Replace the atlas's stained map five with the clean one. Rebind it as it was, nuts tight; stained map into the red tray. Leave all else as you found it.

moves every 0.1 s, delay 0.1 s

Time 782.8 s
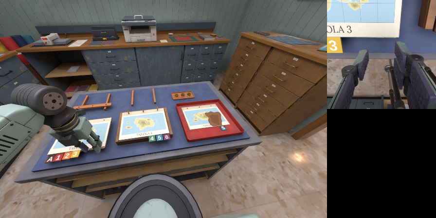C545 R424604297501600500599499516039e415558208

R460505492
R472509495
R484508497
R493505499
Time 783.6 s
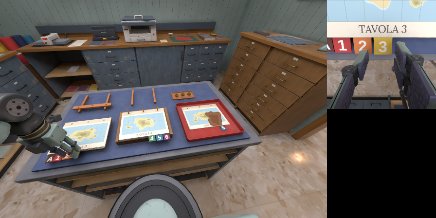C545 R405606293500600500599500515039e417559204

R501506500
R502512500
R502514500500499500500
R501511500
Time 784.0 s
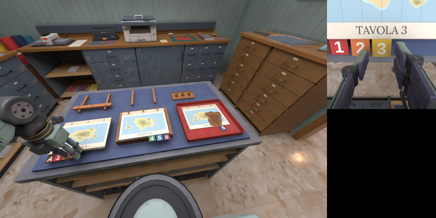C545 R406609293500600500599500515039e417560204

R500506501
hold
R500502500500500500482
hold
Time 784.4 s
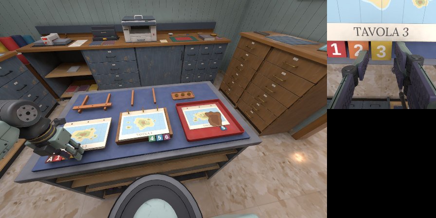C545 R406611293500600500599500516039e416562204

hold
hold
hold
hold
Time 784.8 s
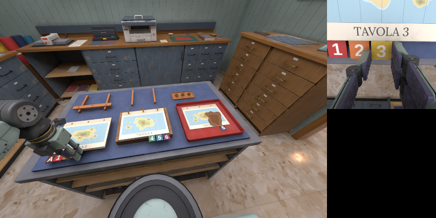C545 R406611293500600500599500516030e416561204

hold
hold
R500492501
R501482501
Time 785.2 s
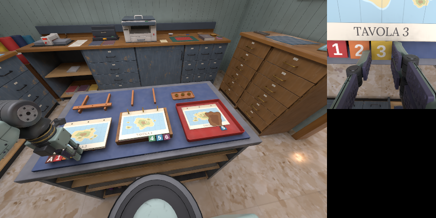C545 R406611293500600500599500516029e416561204

R503470501
R507465501
R516464503
R526468505
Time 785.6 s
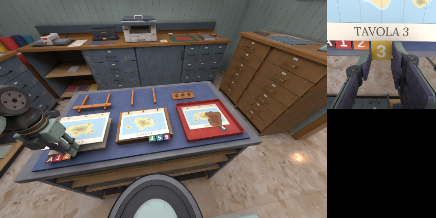C545 R408599294500600500599500516029e417556205

R538479508
R546490510500500500500
R551497511
R553499511
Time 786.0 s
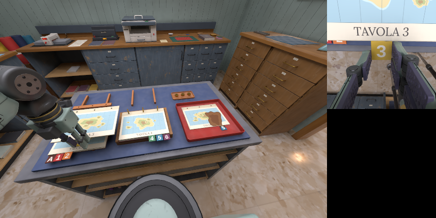C545 R424592297499600500599501516029e418549208

R554500511
R553500511
R553500511e490498529
R552500511e490498534
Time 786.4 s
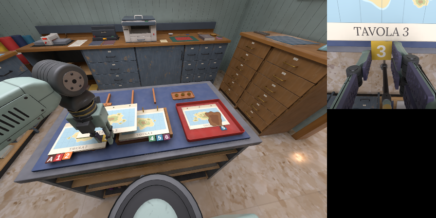C545 R446592301499600500599501516029e418543215

R553500512e490499541
R552500511e492498545
R549502510501500500500e491505550
R542505509e494504546
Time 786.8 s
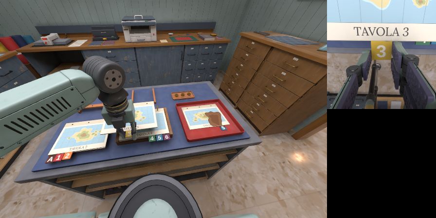C545 R468592305499600500599501516029e414542231

R529509507
R515510504
R506507501
hold
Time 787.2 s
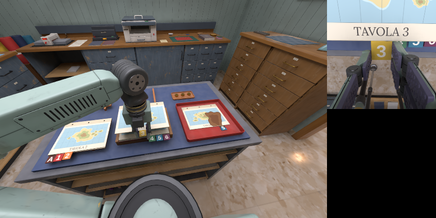C545 R478596307499600500599501516029e413542245

hold
hold
R499503500
R499507500
R500509500
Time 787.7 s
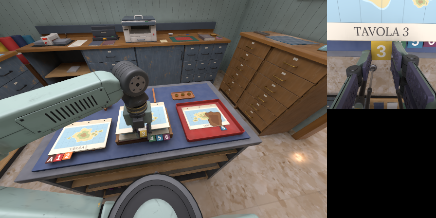C545 R478596307499600500599501516029e413542245

R500509500
R500510500
R500509500
R500506500
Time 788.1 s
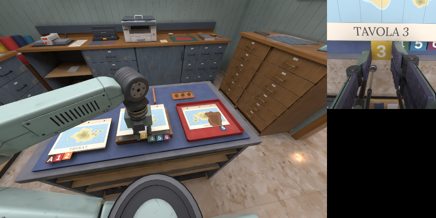C545 R478600307499600500599501516029e413544246

R500504501
hold
hold
hold
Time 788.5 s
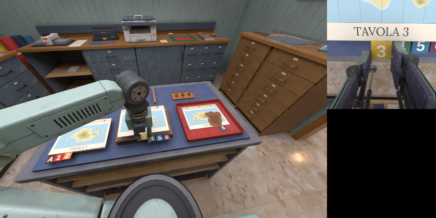C545 R478603308499600500599501516029e412544246

R500504500
R500509500
R500511500
R500509500
